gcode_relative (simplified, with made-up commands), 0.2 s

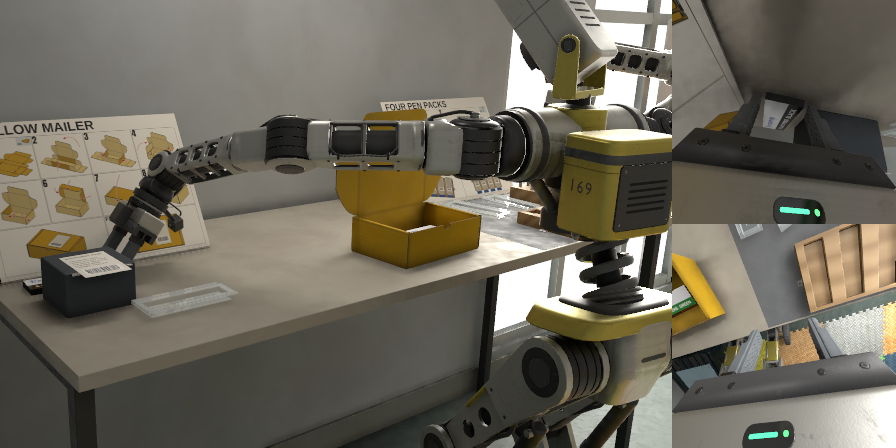R 297 -239 223, 17 1 -99, 7 -100 0, 65. L 445 724 21, -7 58 -81, -99 -12 0, 62. Base. Camera -904 1041 474, 83 -49 -26, -50 -86 4

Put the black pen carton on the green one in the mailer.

T2 G91 G1 X-0.1 Y1.7 Z-2.3 A0.3 B-0.1 C0.1 S62.2
